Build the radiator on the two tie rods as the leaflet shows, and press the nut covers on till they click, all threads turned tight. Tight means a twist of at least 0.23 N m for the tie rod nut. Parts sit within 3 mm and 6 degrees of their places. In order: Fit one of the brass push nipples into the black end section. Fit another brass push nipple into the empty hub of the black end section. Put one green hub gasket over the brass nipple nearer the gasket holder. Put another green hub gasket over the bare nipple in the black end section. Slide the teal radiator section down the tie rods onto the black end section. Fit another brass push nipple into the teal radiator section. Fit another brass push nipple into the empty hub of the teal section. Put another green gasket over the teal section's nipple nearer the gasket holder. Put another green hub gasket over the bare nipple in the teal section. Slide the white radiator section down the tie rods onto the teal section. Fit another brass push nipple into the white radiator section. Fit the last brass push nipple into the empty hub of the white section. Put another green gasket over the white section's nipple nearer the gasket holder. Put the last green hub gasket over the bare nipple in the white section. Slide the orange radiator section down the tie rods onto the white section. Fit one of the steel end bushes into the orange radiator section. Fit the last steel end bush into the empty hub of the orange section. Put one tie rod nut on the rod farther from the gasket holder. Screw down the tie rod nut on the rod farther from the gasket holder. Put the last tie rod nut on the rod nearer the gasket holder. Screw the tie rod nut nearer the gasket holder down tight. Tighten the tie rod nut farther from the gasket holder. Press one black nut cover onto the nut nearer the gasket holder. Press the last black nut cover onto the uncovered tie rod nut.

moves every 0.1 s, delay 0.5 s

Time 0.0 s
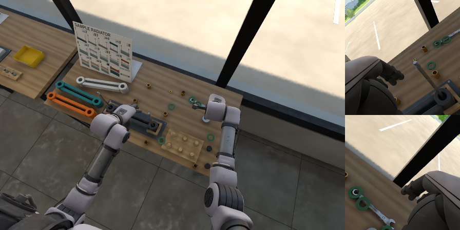C569 R545700338500600500539500592096t515488623i526605624m505606625r484606622l460602603e534637234 L448693317500600500461500408096t515512623i526395624m505394625r484394622l460398603e414649218 E523569

hold
L501490502500500499500
L502475506499500498500
L503460511498500497500
L504450514498500496500
L505447514498500495500
L505446514498500495500
L505446514498500495500
L504446514498500495500
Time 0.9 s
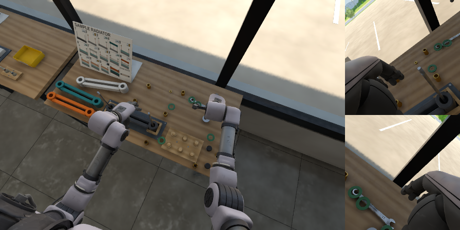C569 R545701338500600500539500592096t515488623i526605624m505606625r484606622l460602603e534637234 L449687319502600499461500408096t515512623i526395624m505394625r484394622l460398603e413649220 E523569

L505445514497500495500
L505445514497500495500
L505450513498500495500
L503459511499500496500
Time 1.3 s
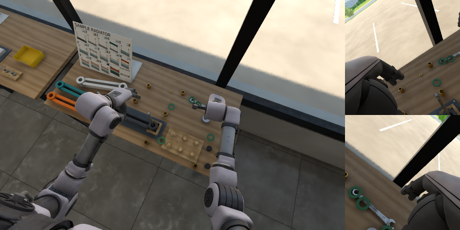C569 R545700338500600500539500592096t515488623i526605624m505606625r484606622l460602603e534637234 L451665325508600497461500408096t515512623i526395624m505394625r484394622l460398603e406647233 E523569

L502473507499500498500
hold
hold
hold
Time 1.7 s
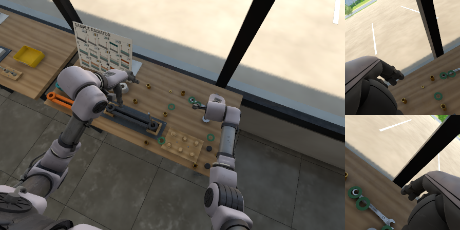C569 R545700338500600500539500592096t515488623i526605624m505606625r484606622l460602603e534637234 L453642330515599493461500408096t515512623i526395624m505394625r484394622l460398603e398641253 E523569

L500500500
hold
R502501499501501500500
R506503498501504500500
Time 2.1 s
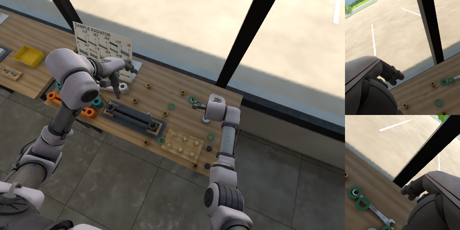C569 R545700338500600500539500592096t515488623i526605624m505606625r484606622l460602603e534637234 L454632332518598492461500408096t515512623i526395624m505394625r484394622l460398603e394634263 E523569

R511505496502506500500
R515506495503508499500
R519507492504510499500
R522508491506513499500
R526509489508515499500
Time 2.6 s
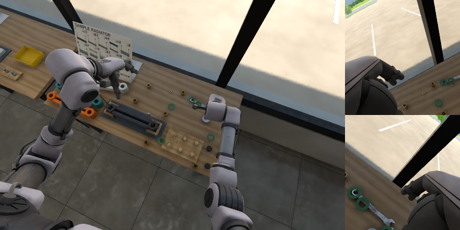C569 R546701338500600501542499591096t515488623i526605624m505606625r484606622l460602603e534637234 L454632332518598492461500408096t515512623i526395624m505394625r484394622l460398603e394634263 E523569

R528509487509515500500
R532509485510516499500
R534508483512517499500
R535506482514517499500
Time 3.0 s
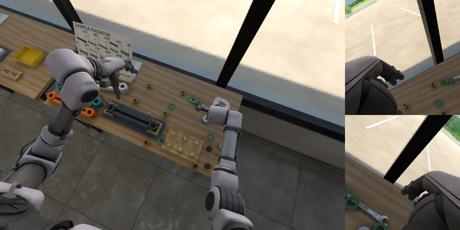C569 R552703336501600506552495585096t515488623i526605624m505606625r484606622l460602603e535639232 L454632332518598492461500408096t515512623i526395624m505394625r484394622l460398603e394634263 E523569

R536505479515516499500
R536503478517515499500
R536500475519515500500
R535497475520513500500
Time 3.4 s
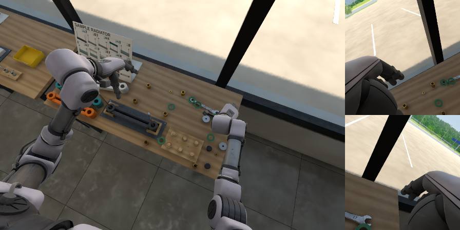C569 R565707331505598518570484570096t515488623i526605624m505606625r484606622l460602603e537642225 L454632332518598492461500408096t515512623i526395624m505394625r484394622l460398603e393634263 E523569

R533493475522510500500
R532481481526505500500
R530460493530498498500
R525435507534488496500
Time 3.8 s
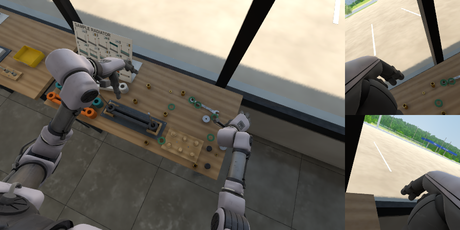C569 R580708323512591539583470547096t515488623i526605624m505606625r484606622l460602603e540647216 L454632332518598492461500408096t515512623i526395624m505394625r484394622l460398603e393634263 E523569

R514419514534478496500
R499414513530469496500e528498484
R485416507523464496500e528496486
R474425499513462494500
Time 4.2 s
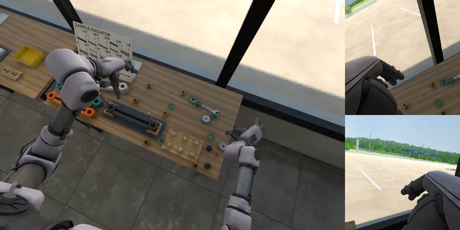C569 R594702315517573566587458525096t515488623i526605624m505606625r484606622l460602603e543650203 L454632332518598492461500408096t515512623i526395624m505394625r484394622l460398603e393634263 E523569

R469435491504462491500
R470451484495464489500
R474465477488469488500
R481477472482475487500
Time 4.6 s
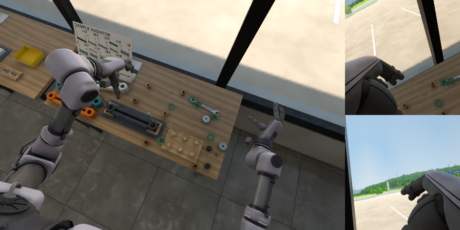C569 R597668321491537592575441531096t515488623i526605624m505606625r484606622l460602603e553650195 L454632332518598492461500408096t515512623i526395624m505394625r484394622l460398603e393634263 E523569

R487486468477481486500
R497491467475488487500
R505494466474494487500
R511495466474500488500
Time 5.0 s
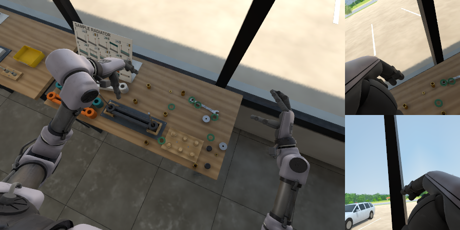C569 R583645315451540577542433562096t515488623i526605624m505606625r484606622l460602603e564647190 L454633332518598492461500408096t515512623i526395624m505394625r484394622l460398603e393634263 E523569

R515494466475505488500
R518492468478508488500
R519490471482510489500
R519489472484512490500
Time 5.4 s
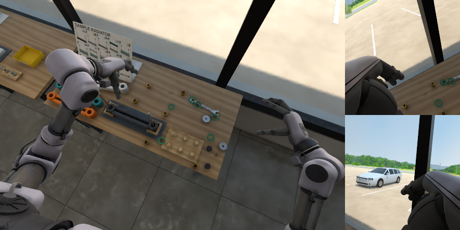C569 R579641301446571546514454587096t515488623i526605624m505606625r484606622l460602603e574643185 L454633332518598492461500408096t515512623i526395624m505394625r484394622l460398603e393634263 E523569

R517489474487513492500
R515490479490512493500
R513491482492510494500
R510492486494508495500
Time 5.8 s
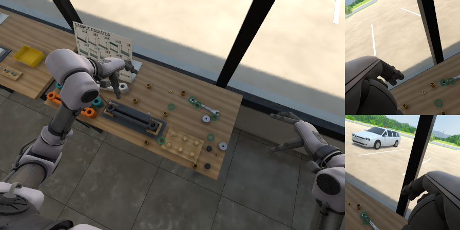C569 R586639286463590522516483597096t515488623i526605624m505606625r484606622l460602603e582639182 L454633332518598492461500408096t515512623i526395624m505394625r484394622l460398603e393634263 E523569

R507494490496506496500
R504496494
R501498498499501500500
R500500500499500500500
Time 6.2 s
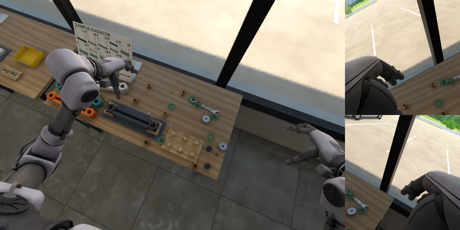C569 R594635275477597511532497595096t515488623i526605624m505606625r484606622l460602603e587635179 L454633332518598492461500408096t515512623i526395624m505394625r484394622l460398603e393634263 E523569

hold
R500500500
hold
R500503500e500503499 L500503500e498501500
